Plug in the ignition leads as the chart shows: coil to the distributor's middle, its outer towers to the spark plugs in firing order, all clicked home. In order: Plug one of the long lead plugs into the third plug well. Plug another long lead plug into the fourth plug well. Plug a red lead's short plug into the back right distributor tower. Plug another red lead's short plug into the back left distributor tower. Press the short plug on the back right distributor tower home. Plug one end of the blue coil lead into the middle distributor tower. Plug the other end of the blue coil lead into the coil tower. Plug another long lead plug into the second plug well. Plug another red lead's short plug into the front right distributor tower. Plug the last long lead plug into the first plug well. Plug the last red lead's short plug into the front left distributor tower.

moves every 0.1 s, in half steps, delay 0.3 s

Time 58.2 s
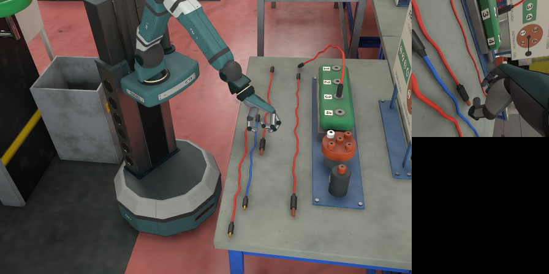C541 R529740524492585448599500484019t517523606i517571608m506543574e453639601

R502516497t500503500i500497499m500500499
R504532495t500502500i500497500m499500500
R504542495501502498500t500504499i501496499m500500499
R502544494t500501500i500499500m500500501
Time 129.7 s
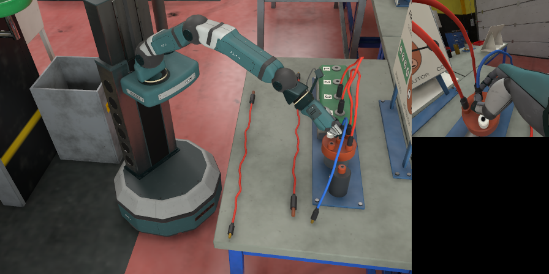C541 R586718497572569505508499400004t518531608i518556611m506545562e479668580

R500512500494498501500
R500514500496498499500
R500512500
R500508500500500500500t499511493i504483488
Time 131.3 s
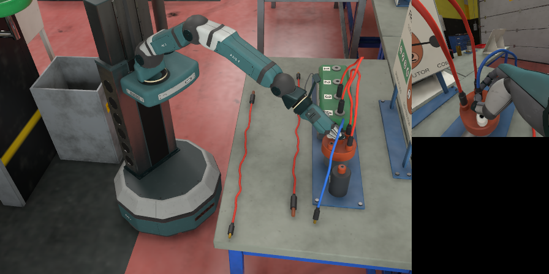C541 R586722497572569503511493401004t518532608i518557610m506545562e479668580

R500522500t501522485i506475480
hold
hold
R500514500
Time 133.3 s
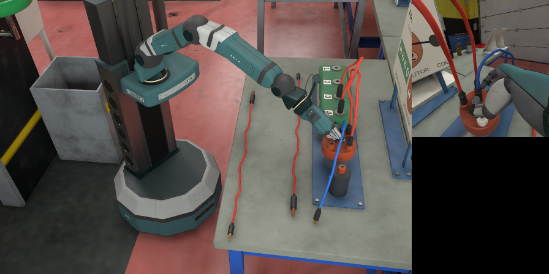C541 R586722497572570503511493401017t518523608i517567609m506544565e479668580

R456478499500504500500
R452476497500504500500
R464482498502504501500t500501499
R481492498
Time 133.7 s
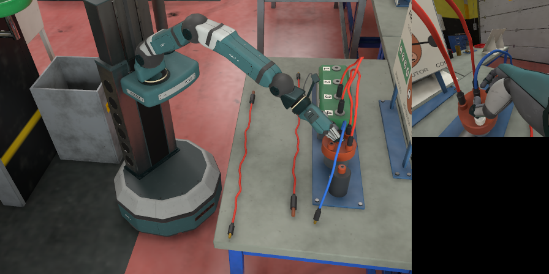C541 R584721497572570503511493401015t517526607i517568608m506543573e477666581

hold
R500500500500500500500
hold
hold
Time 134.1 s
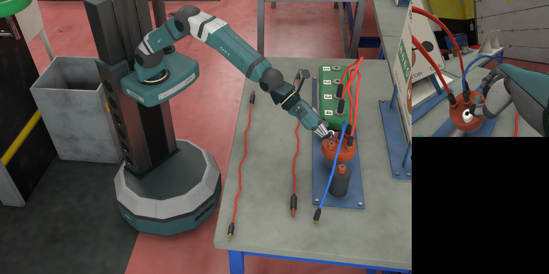C541 R576717497572570501508493401013t517527606i517567608m506543574e473660583

hold
R500488520500498500500
R498474546500496500500
R498458573500492500500
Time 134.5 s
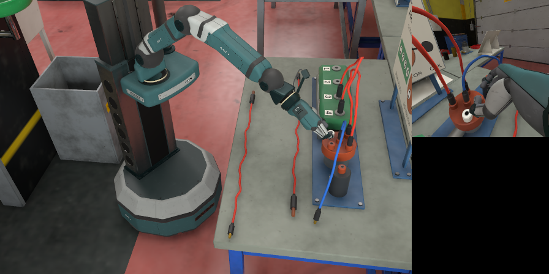C541 R576717497572570501508493401013t517527606i517567608m506543574e473660583

R500450587500490500500
R500446597500488500500
R500446600500488500500
R504444601502486501500
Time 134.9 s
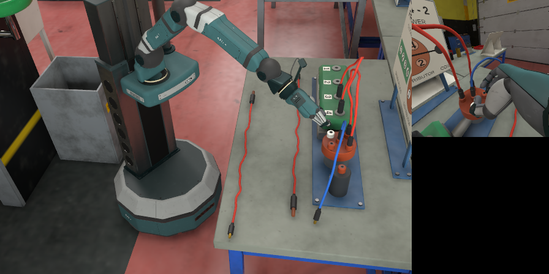C541 R576711507572570504512493401013t517527606i517567608m506543574e470654588

R507444600502486501500
R513444602502486501500
R517444600502484501500
R524444598500484500500
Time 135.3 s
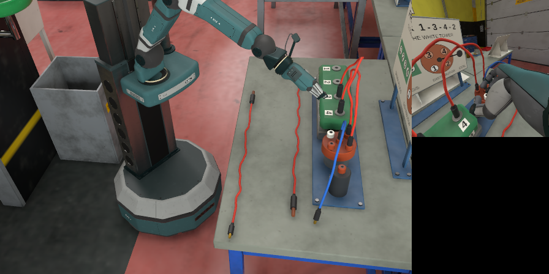C541 R576699528571569510520493402013t517527606i517567608m506543574e463644599

R531444596500484500500t500499500
R540444593500482500500
R551446588500482500500i500501499
R564450581502484501500
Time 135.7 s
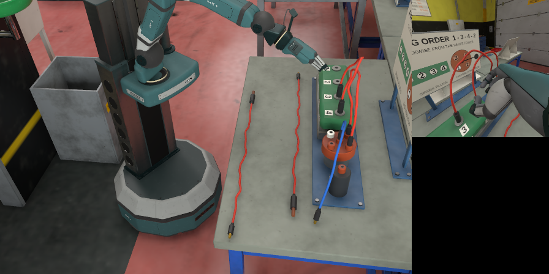C541 R579688548570569517530493405013t517527606i517567608m506543574e457638609

R578454573502484501500t500499501i500501500
R590460563500486500500
R597462550498486499500t500498500i500501500
R599466544501488498500
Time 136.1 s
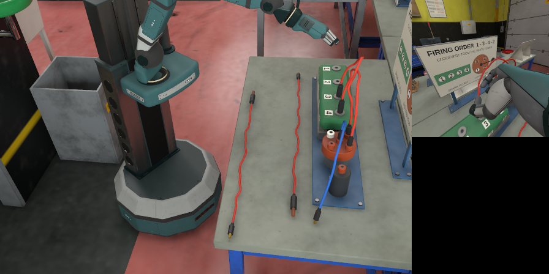C541 R590677566567570526542493409014t517526606i517568607m506543574e459638612

R594470541501490498500
R576476532500492497500
R552480521500494497500
R526486512
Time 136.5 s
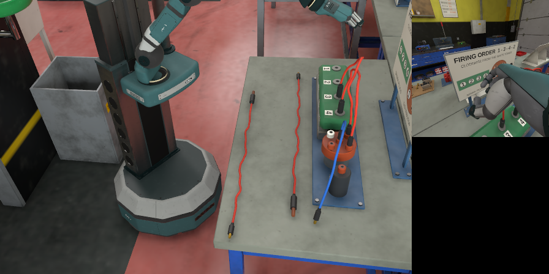C541 R613669577563571532551494414017t517524606i517569607m506543574e480651610

hold
hold
hold
R500500500
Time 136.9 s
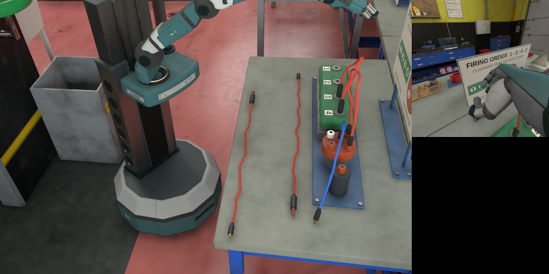C541 R620666580563570534553493415017t517524606i517569607m506543574e488660609

B500500494
B500500485
B500500473
R500500497 B500500462
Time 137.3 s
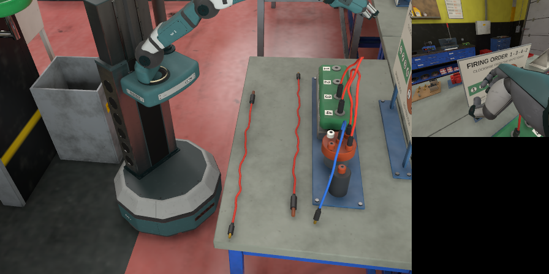C541 R620666580563570534553493415017t517524606i517569607m506543574e488660609

R500500497 B500500451
R498500496 B500500443
B500500435
B500500429
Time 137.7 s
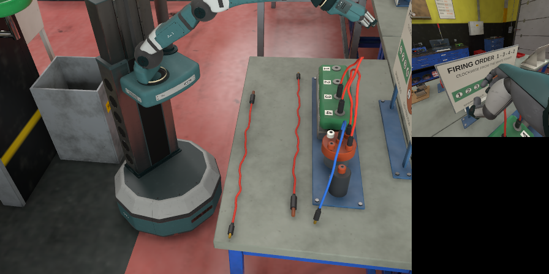C541 R612666558566570527543493410017t517524606i517569607m506543574e484660602

R498500499 B500500423
B500500421
R498498499500500500500 B500500419
B500500418
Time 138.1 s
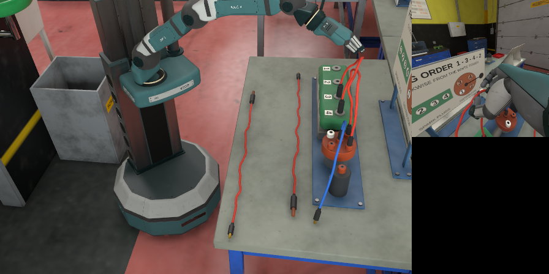C541 R595666525570570514527493404017t517524606i517569607m506543574e478660592

B500500419
B500500423
B500500427
B500500433
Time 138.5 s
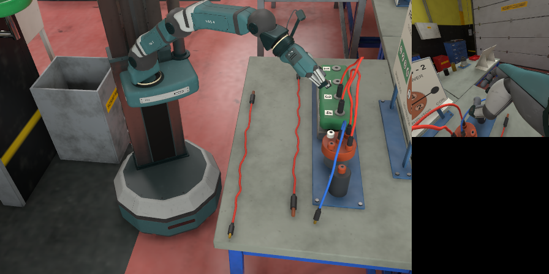C541 R563666486571570498503493400017t517524606i517569607m506543574e466660578

R500500500 B500500441
B500500450
R502500501 B500500459
B500500470
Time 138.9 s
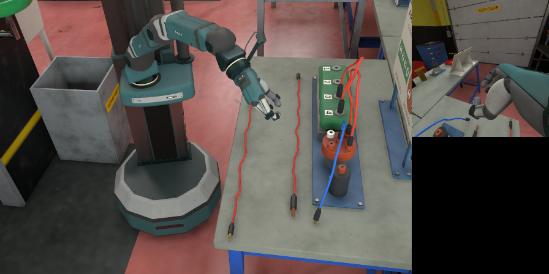C541 R525666456569570482481493402017t517524606i517569607m506543574e449660568

R502500501 B500500481
B501500492
R502500501 B510500499
B525500501
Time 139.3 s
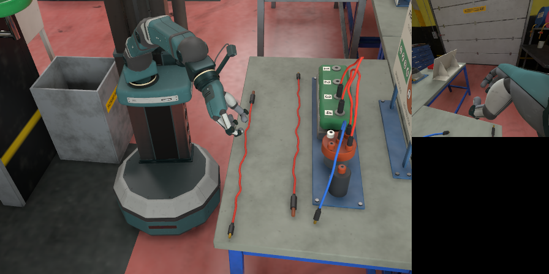C541 R508666447567570475472493404017t517524606i517569607m506543574e443660565

B540500501
B548500500
B547500500
B538500500
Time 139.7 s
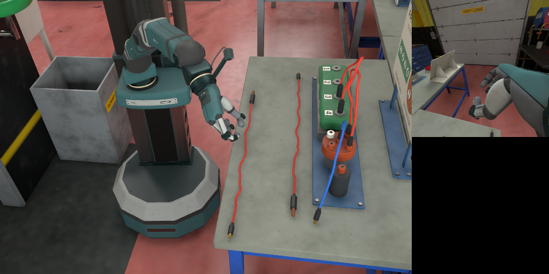C541 R507666440567570475471493404017t517524606i517569607m506543574e442660560

B523500500
hold
hold
hold
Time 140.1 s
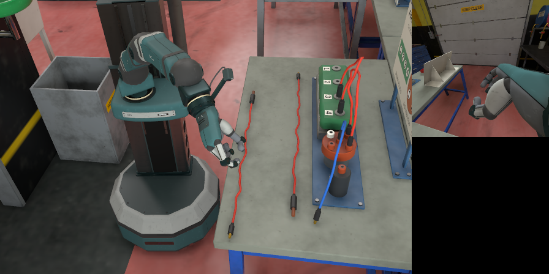C541 R506667421567570475471493404017t517524606i517569607m506543574e440660540

hold
hold
hold
R511520506499496502500
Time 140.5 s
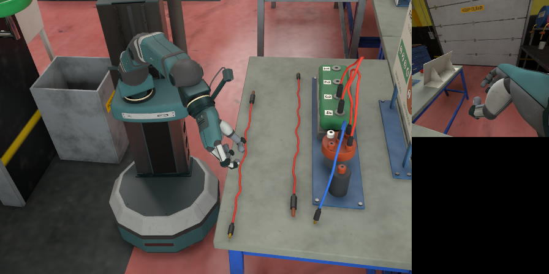C541 R506666422567570475471493404017t517524606i517569607m506543574e440660540

R523542512496494502500
R534564521494490505500
R541578526491488506500
R547588528491486506500
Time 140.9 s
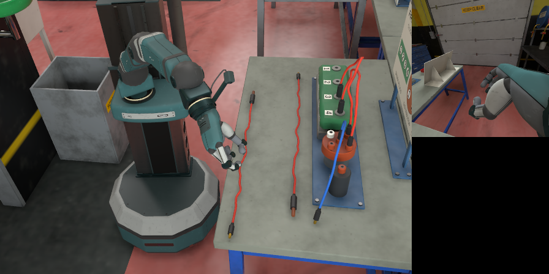C541 R507669422567570476473492404017t517524606i517569607m506543574e440659540

R551590528491486506500
R550592527491486506500
R548590529491486506500
R550592530491486506500
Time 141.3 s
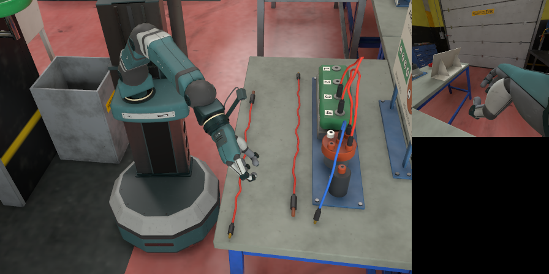C541 R518688428566572477483484403017t517524606i517569607m506543574e442655546

R552590531491486506500
R551592528491486506500
R550590530491486506500
R550590530489486504500
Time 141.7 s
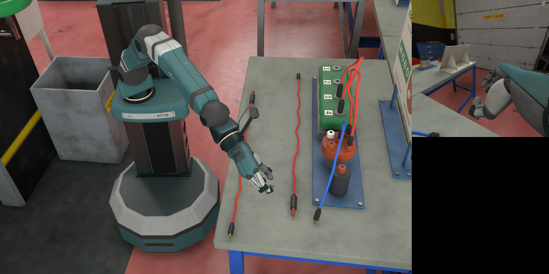C541 R527705434565573478493478403017t517524606i517569607m506543574e445656546

R551590528489488504500
R549588524492488504500
R550580520492490504500
R543562510496492502500
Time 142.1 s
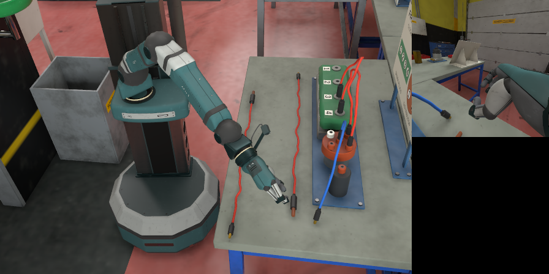C541 R537724440564574479503470405017t517524606i517569607m506543574e451662544

R532542501497496500500
R517520498
hold
hold
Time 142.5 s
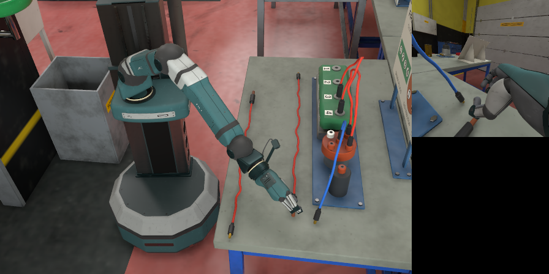C541 R546739443564575480510466406017t517524606i517569607m506543574e458671541

R499500502
R502502501
R516506499500498500500
R528512499
R538518499501496498500
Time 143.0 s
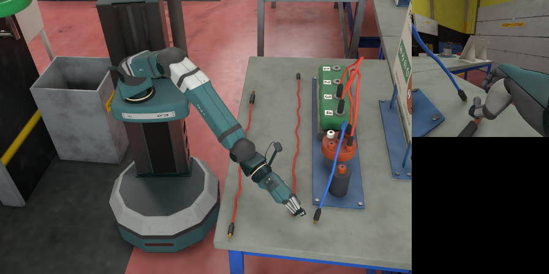C541 R548741442564574480511466407017t517524606i517569607m506543574e459673540

R541520498
R537520498500496500500
R528520496
R521518496
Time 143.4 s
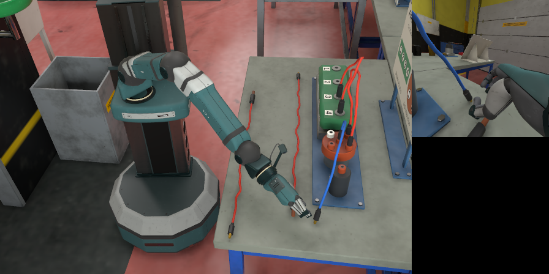C541 R554744442565574482512466407017t517524606i517569607m506543574e463680539

R515516496
hold
R500504500498500499500
hold
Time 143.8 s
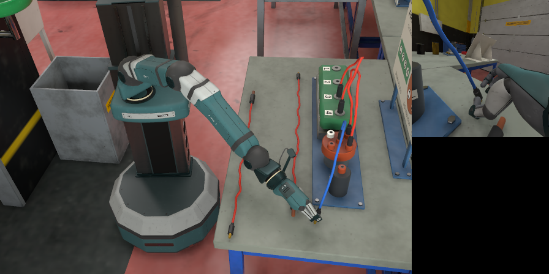C541 R559747442565574483514466407017t517524606i517569607m506543574e465686538

R500500500t500505500i500495500
hold
hold
Ri501495500
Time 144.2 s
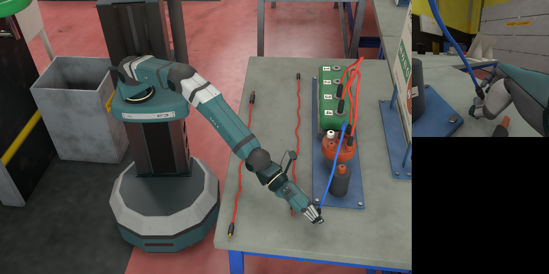C541 R560749441565574483514466407017t517524606i517569607m506543574e466688537

Ri501495500
Rt501502500i501495500
Rt500503500i500495500
Rt500504500i500495500
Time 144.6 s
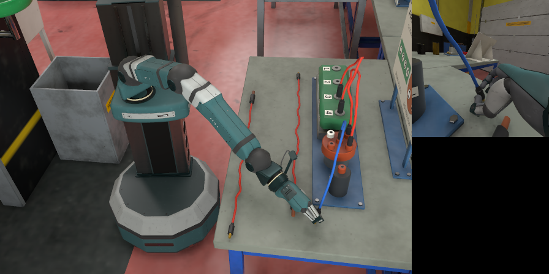C541 R560749441565574483514466407009t517529606i518564608m506543574e466688537

Rt500501500i499500500
Rt501507497i502493496m500500499
Rt502515492i503486490m500500497
Rt503520488i505480486
